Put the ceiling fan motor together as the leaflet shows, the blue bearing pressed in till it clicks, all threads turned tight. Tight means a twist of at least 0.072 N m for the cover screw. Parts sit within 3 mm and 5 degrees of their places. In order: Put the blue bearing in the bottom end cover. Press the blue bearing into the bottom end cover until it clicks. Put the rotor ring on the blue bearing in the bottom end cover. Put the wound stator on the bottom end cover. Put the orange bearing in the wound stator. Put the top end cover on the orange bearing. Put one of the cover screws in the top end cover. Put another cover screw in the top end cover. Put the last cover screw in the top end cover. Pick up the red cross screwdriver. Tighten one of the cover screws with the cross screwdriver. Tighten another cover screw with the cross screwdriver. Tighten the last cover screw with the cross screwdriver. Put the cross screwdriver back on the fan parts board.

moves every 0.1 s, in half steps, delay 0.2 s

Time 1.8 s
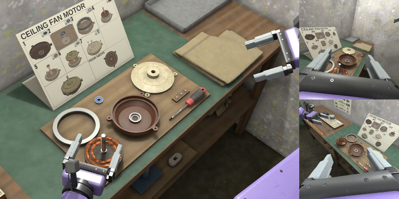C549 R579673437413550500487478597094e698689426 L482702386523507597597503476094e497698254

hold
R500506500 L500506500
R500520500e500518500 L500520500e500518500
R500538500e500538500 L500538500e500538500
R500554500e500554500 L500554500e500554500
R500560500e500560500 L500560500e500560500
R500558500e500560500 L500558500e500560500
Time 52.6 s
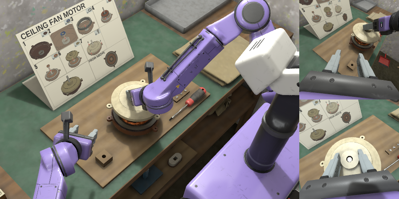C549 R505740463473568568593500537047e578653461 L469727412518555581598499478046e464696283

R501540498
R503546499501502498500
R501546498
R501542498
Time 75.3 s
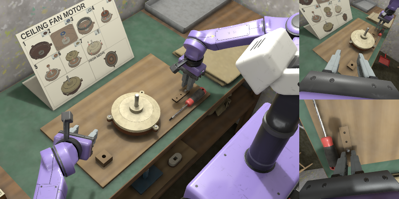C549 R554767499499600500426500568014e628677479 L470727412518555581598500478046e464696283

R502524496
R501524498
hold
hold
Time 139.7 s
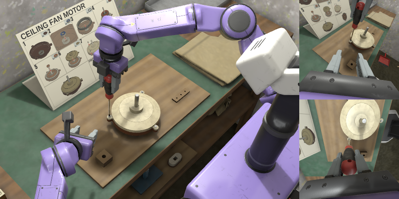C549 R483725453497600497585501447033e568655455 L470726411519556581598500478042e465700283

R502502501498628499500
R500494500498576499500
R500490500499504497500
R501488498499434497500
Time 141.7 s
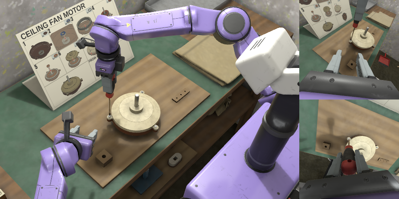C549 R484723453504600499524500597033e565659456 L470727411519556581598500478042e465700283

R500498500500346500500
R499500502500346500500
R499500502500346500500
R499500502500346500500
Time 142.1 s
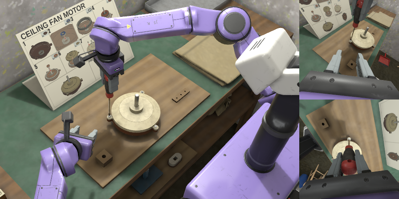C549 R484723453503600503433500574033e565659456 L470727411519556581598500478042e465700283

R500498500500372500500
R500498500500418500500
hold
hold
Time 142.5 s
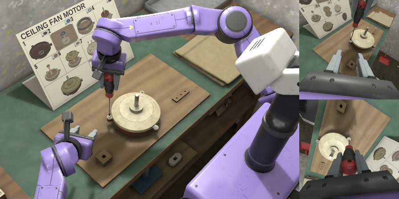C549 R484723454500600504400500504033e567659457 L470727411519556581598500478042e465700283

R500500500500496500500
hold
hold
R501504498
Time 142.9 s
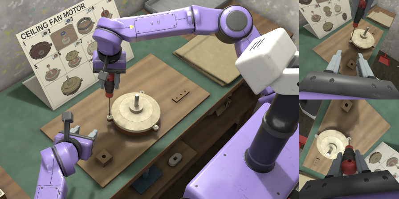C549 R483723454500600504400500493033e567659458 L470727411519556581598500478042e465700283

R501506498501500498500
R501510498
R500512500501508498500
R501510498500548500500
R503508499498596499500e493498492
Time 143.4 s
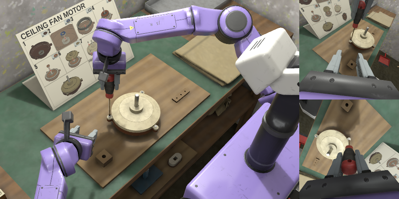C549 R484724454500600504400500493033e567660458 L470727411519556581598500478042e465700283

R503506499498632499500e490496489
R503506499498650499500
R501506498498656499500
R502506496498656499500
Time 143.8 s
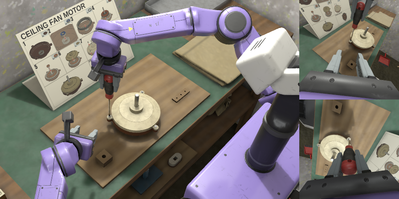C549 R484725454501600504405500532033e566659457 L470726411519556581598500478042e465700283

R502506496498656499500
R502506496498656499500
R501506498498658499500
R501506498498658499500e501498498
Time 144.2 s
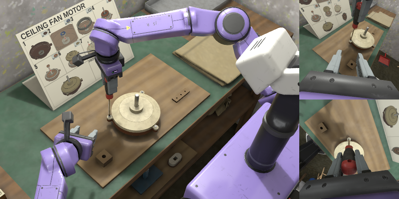C549 R484725453504600502463500593033e565659456 L470727411519556581598500478042e465700283

R501506498498658499500
R501506498498658499500
R499506497498658499500
R498506499498656499500
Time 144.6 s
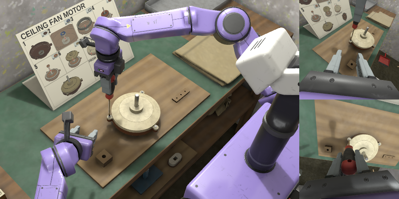C549 R484725453503600498537500593033e565659456 L470727411519556581598500478042e465700283

R498506499498656499500e506488496
R498506499498656499500
R498506499498658499500
R498506499498658499500
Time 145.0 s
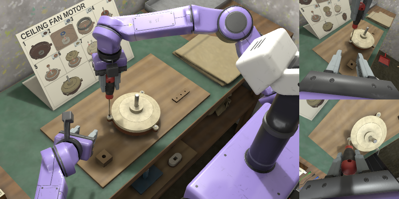C549 R483725453500600496598501521033e566657456 L470726411519556581598500478042e465700283

R499506502498658499500
R499506502498656499500e501480483
R499506502498656499500
R499506502498648499500
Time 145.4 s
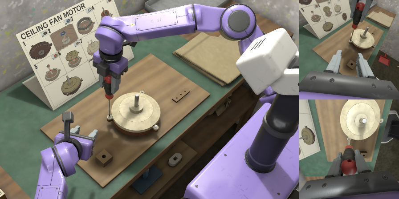C549 R483725453496600498579501438033e568655455 L470726411519556581598500478042e465700283

R500498500498604499500
R500490500498544499500
R500488500498466499500
R501490498498406499500
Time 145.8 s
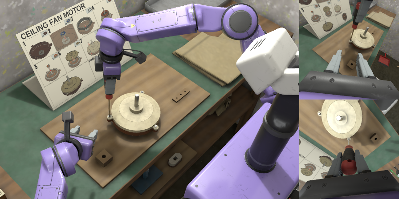C549 R483725453495600501510501401033e568651451 L470726411519556581598500478042e465700283

R503494499500368500500
R503498499500352500500
R503500499500348500500
R501500498500346500500
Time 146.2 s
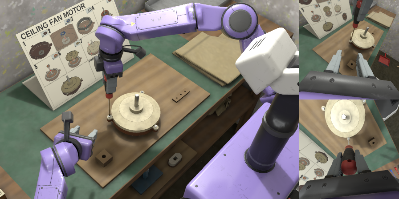C549 R483723453496600498543500410033e568653453 L470727411519556581598500478042e465700283

R501500498500346500500e492514503
R503498499502346501500
R503498499500346500500
R502500501500346500500
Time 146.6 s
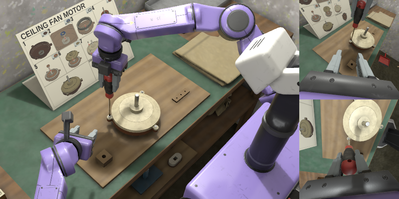C549 R483723453499600495596500473033e567656455 L470727411519556581598500478042e465700283

R502500501500346500500
R501500503500346500500
R502500501500346500500
R502500501500346500500
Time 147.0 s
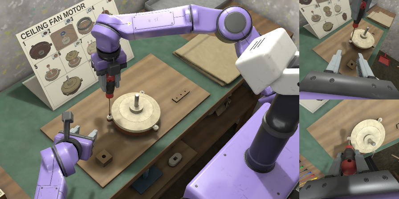C549 R484723453502600496583500555033e566658455 L470727411519556581598500478042e465700283

R502500501500346500500
R500498500500346500500
R499498502500346500500e501498498
R499500502500346500500
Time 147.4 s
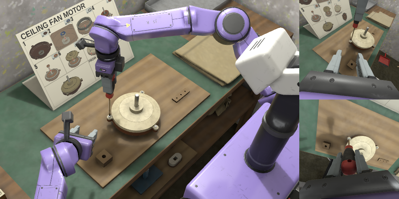C549 R484723453505600499512500599033e565659456 L470727411519556581598500478042e465700283

R499500502500346500500
R499500502500344500500
R499498502500346500500
R500498500500354500500
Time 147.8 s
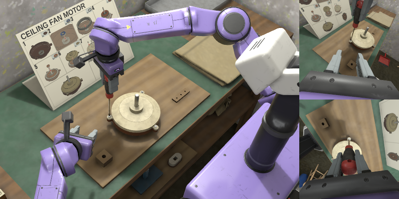C549 R484723453503600503433500574033e565659456 L470727411519556581598500478042e465700283

R500498500501394498500
R500500500501440498500
R500500500
hold
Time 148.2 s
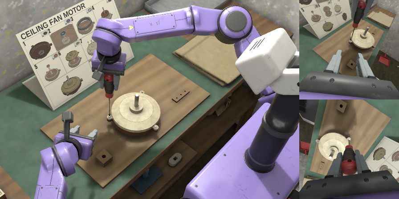C549 R484723454500600505400500503033e567659458 L470727411519556581598500478042e465700283

R500500500500498500500
hold
hold
R502502501499500502500
R502504501
